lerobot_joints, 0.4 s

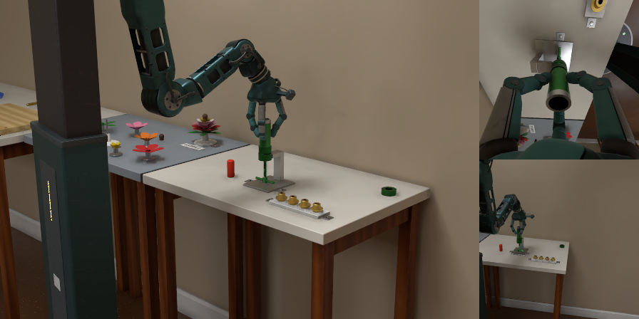R joints -7 3 114 -13 -80 -162, 451 23 157, 0 0 -100, -98 22 0, 27, tips 0 -23 152, 19 11 152, -18 10 153. Torso joints 801. Base. Camera -654 -1651 663, 50 82 -28, 85 -52 -1
{"j1.pos": -7.3, "j2.pos": 3.5, "j3.pos": 114.3, "j4.pos": -13.0, "j5.pos": -79.6, "j6.pos": -162.0, "grip.pos": 18, "thumb_x.pos": 0.0, "thumb_y.pos": -22.7, "thumb_z.pos": 152.0, "index_x.pos": 18.7, "index_y.pos": 10.8, "index_z.pos": 152.3, "middle_x.pos": -17.9, "middle_y.pos": 10.3, "middle_z.pos": 153.1, "t1.pos": 801.1, "forward.pos": 0.0, "left.pos": 0.0, "turn_left.pos": 0.0}

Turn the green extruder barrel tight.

{"j1.pos": -14.0, "j2.pos": 10.6, "j3.pos": 104.9, "j4.pos": -39.6, "j5.pos": -101.2, "j6.pos": -116.7, "grip.pos": 7, "thumb_x.pos": 0.0, "thumb_y.pos": -14.4, "thumb_z.pos": 149.1, "index_x.pos": 8.0, "index_y.pos": 4.4, "index_z.pos": 147.2, "middle_x.pos": -7.4, "middle_y.pos": 4.0, "middle_z.pos": 147.5, "t1.pos": 801.1, "forward.pos": 0.1, "left.pos": 0.0, "turn_left.pos": 0.0}
